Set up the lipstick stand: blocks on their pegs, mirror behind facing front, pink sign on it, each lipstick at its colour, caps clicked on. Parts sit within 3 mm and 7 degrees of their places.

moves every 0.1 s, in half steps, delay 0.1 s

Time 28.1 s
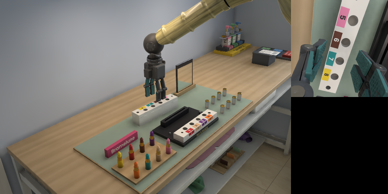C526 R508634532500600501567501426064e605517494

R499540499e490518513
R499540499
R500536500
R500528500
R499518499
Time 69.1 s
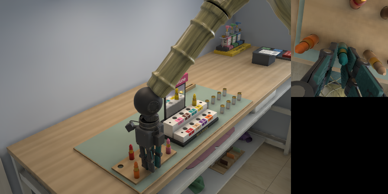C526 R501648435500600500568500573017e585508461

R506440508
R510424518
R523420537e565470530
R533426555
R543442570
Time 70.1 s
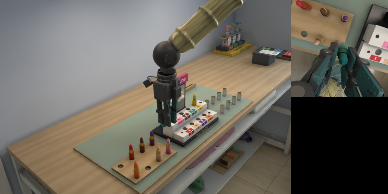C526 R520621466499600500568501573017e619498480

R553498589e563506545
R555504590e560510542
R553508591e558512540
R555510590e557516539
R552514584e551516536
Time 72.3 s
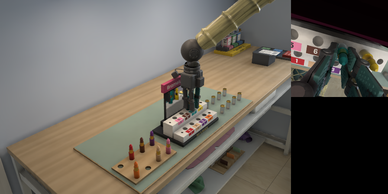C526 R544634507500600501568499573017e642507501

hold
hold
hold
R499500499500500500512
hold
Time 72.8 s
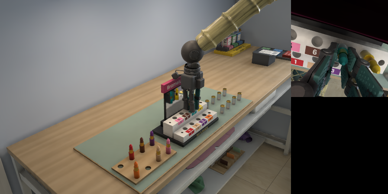C526 R545635507500600501568499573019e642507501

hold
R500500500
R500496500
R500484500
R499466499
R499442499
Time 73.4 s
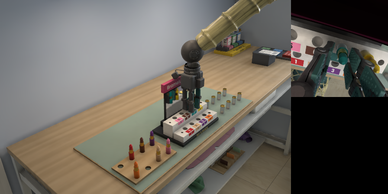C526 R544633507500600501568499573030e643506500

R496426496e528482486
R489422486e521482484
R477430478e504482479
R463444464e481482473
R449460450e463486472
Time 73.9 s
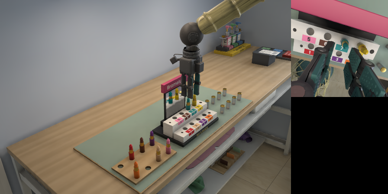C526 R541614504500600501568499573030e646501494

R439482440e443490472
R431500433e429494472
R429514430e423498472
R429522430e421504473
R431530430499500501500
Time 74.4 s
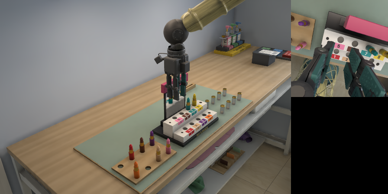C526 R524613487501600502568498573030e628499486

R433536431
R434542433
R436544437e422520477
R440546441
R447546448
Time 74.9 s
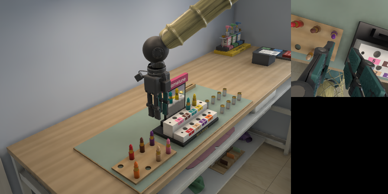C526 R506623469501600501568499573030e606504478

R459542457499500501500
R469534466
R480526480
R490518490
R496510496
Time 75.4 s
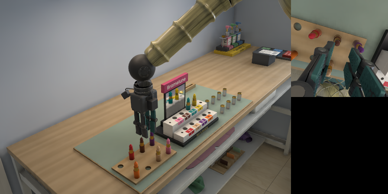C526 R497633460500600501568499573030e595508474

hold
hold
hold
R500512497e496508507
R499526496
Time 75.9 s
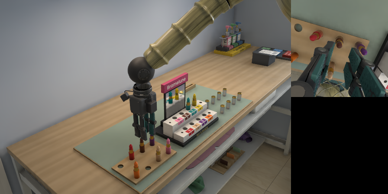C526 R497634459500600500568500573030e594508475

R497540497
R496546496
R499548496
R499544499
R499532501
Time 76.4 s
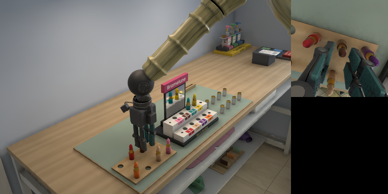C526 R496646459500600500568500573030e588513474

R500520500
R501510499
hold
hold
hold
R500500500500500500470
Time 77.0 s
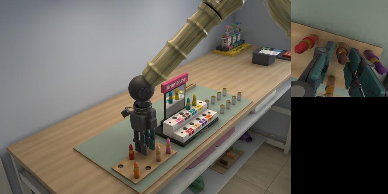C526 R496649459500600500568500573030e587514474

hold
hold
hold
hold
hold
R500490500e507500507
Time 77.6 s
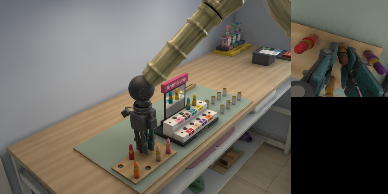C526 R496649459500600500568500573017e587514474

R500474500
R506454506
R513434510
R524422521
R536420535e570466520
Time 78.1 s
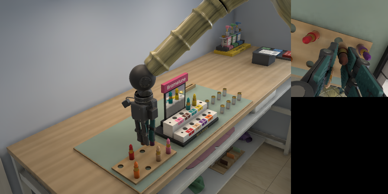C526 R499636461500600501568500573017e595508475

R547428549e578470532
R559444557e580474533
R566458564e580480533
R569472567e580486533
R571484570e577492536
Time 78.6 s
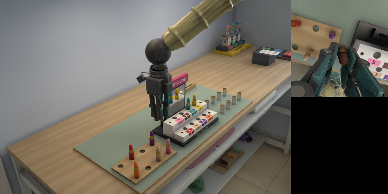C526 R514622477499600500568500573017e617502484

R573496571e574496536
R571506567e568500533
R567514563e560504531
R556520555e547508526
R543526542e531510522
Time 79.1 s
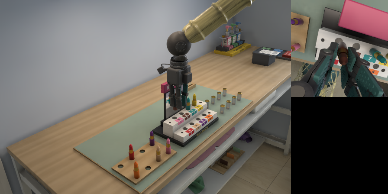C526 R533624494500600500568500573017e635503493

R529526528
R514524514
R506516506
hold
R500500500
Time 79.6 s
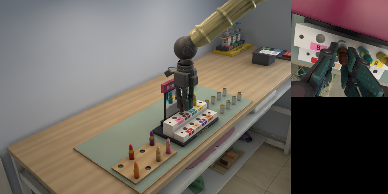C526 R537629499500600500568500573017e636504496

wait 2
R499506499501500499500
R499514499503500497500
R499522499
R499524499
R500522500
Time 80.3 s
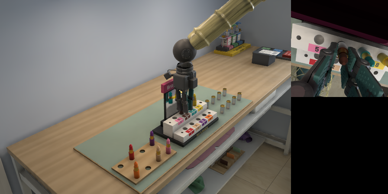C526 R537632499501600502568498573017e633505495

R501516499
hold
hold
hold
R500502500500500500512
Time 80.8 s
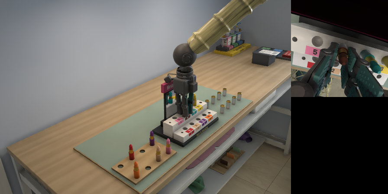C526 R537635498501600502568498573017e632505495

hold
hold
hold
R500496500
R500482500
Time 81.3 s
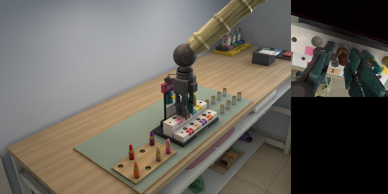C526 R537635499501600502568498573030e632505495

R499466499e520494500
R499444499
R499428496
R494428483
R488440469e513480481
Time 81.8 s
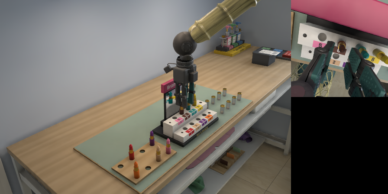C526 R536620497501600502568498573030e638501492

R481460451
R477478438
R471500421499500501500
R467518411e453494471
R467534411
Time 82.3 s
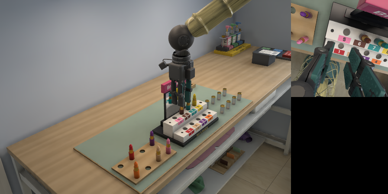C526 R530616479500600502568498573030e632496484

R467544417
R471548421499500501500
R474548430e443508478
R481544445
R485540461
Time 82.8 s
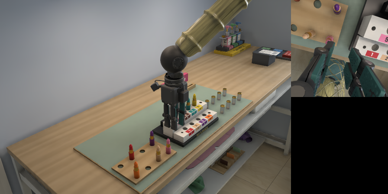C526 R522629460500600501568499573030e615497476

R491530475499500501500
R496520484
R499510496
R500504500
hold
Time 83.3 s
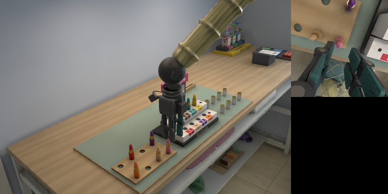C526 R521634456500600501568500573030e611498474

hold
R499512499
R497526497
R496540496
R494546494
R499548496e470520505
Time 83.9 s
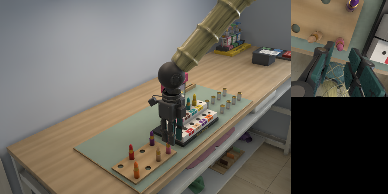C526 R520640456500600501568500573030e605501473

R500544497e475518506
R500532500e480512503
R500520500e486508500
R500510500e493504499
Re499500499
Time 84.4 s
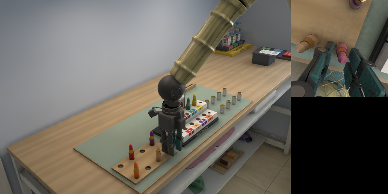C526 R520649455500600501568500573030e600504474

hold
hold
R499498499500500500470
hold
hold
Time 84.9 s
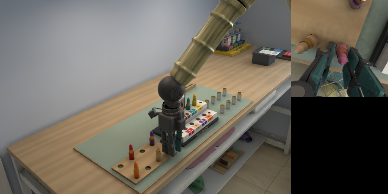C526 R520649455500600501568500573018e600504474

hold
R500492500
R500478500
R503458506
R506440517
